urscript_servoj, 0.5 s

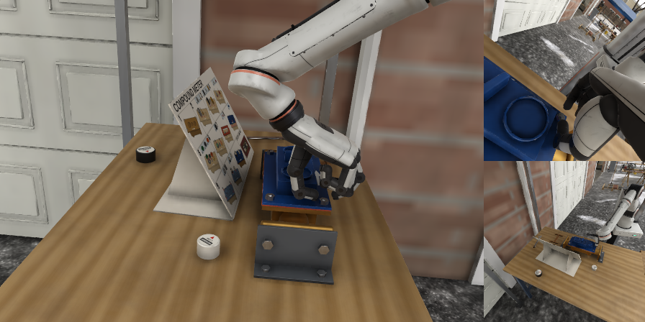R joints 31 38 88 -53 113 124, 424 -317 117, -8 0 -100, -99 12 8, 11, tips 23 44 155, 25 91 157, 10 62 95, -14 58 83, -31 58 75. Torso joints 575. Base. Camera 702 389 516, -14 -91 -40, -99 12 6
servoj([0.5426, 0.6716, 1.5313, -0.9314, 1.9766, 2.1563])
rq_move(234)
set_thumb([0.023, 0.044, 0.155])
set_index([0.025, 0.091, 0.157])
set_middle([0.010, 0.062, 0.095])
set_ring([-0.014, 0.058, 0.083])
set_little([-0.031, 0.058, 0.075])
set_torso([0.575])
set_base([0.000, 0.000, 0.0000])

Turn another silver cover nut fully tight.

servoj([0.5281, 0.6284, 1.5672, -0.8955, 1.9452, 2.1828])
rq_move(230)
set_thumb([0.024, 0.042, 0.154])
set_index([0.025, 0.092, 0.156])
set_middle([0.008, 0.061, 0.105])
set_ring([-0.014, 0.058, 0.092])
set_little([-0.030, 0.056, 0.082])
set_base([0.000, 0.000, -0.0006])
